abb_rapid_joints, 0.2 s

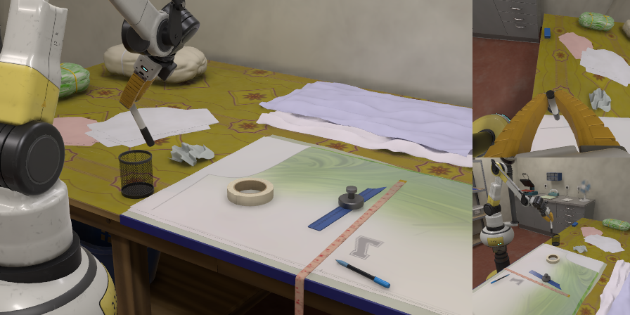R joints -54 24 133 39 82 -99, 222 532 254, -42 48 -77, 56 80 20, 13. Torso joints 128. Camera 213 -1217 813, 13 92 -38, 99 -15 -2
MoveAbsJ [-53.5,23.8,132.7,38.9,81.8,-98.6], vmax, fine, tool0;
g_MoveTo 12.9;
Set_torso [127.8];

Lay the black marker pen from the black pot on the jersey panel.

MoveAbsJ [-54.4,22.7,129.2,24.6,81.6,-94.7], vmax, fine, tool0;
g_MoveTo 4.5;
